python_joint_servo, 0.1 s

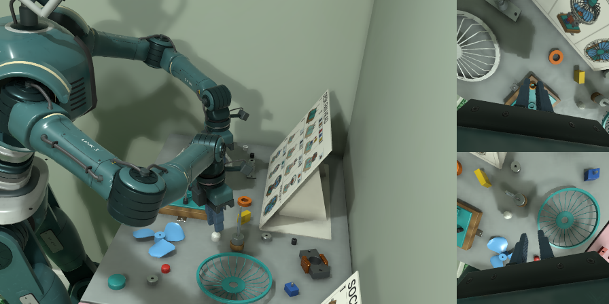R joints 75 48 -90 111 -110 75 -140, 445 -172 112, 15 7 -99, 42 -91 0, 21. L joints 75 31 -89 94 -110 83 -102, 490 122 103, 11 3 -99, 24 -97 0, 14. Torso joints 443. Base. Camera 274 -1269 882, 15 87 -46, 99 -13 8
right.servo_j([1.308, 0.834, -1.579, 1.934, -1.919, 1.315, -2.441])
right.gripper.move(0.021)
left.servo_j([1.306, 0.547, -1.557, 1.639, -1.919, 1.441, -1.782])
left.gripper.move(0.014)
torso.move(0.443)
base.move(0.000, 0.000, 0.000)

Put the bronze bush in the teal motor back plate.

left.servo_j([1.322, 0.556, -1.548, 1.808, -1.910, 1.510, -1.632])
left.gripper.move(0.000)
